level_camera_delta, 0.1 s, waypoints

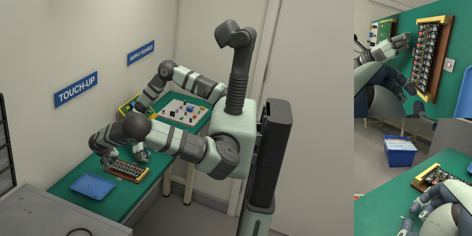R -40 1039 1427, 57 81 -11, -20 1 -98, 4, tips 14 27 91, 15 51 92, 6 36 62, -8 34 55. L -206 972 1284, -34 92 21, -66 -7 -75, 4, tips 14 -27 91, 15 -51 92, 5 -37 62, -8 -34 55. Base. Camera 1049, 4 49 87, 100 -8 0

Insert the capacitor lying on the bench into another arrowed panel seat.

R506510497500499500501t500500500i500500500m500500499r500500500 L500500499500499499501t500500500i500500500m500500500r500500500 B500500500
